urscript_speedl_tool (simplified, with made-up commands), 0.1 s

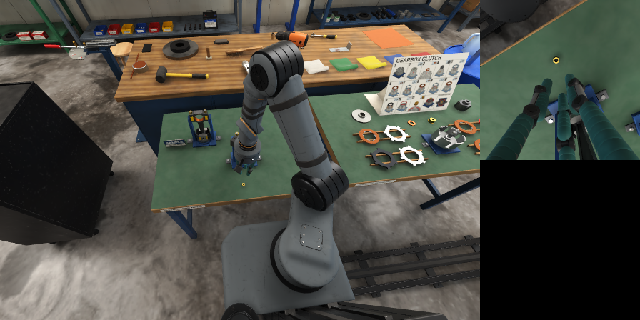R 21 757 443, -3 100 3, -93 -2 -36, 26. Camera 857, 0 83 55, 100 0 0

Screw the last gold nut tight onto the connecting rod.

speedl(in_tool([0.053, 0.026, 0.120, 0.05, 0.10, -0.44]), a=5)
rq_move(203)
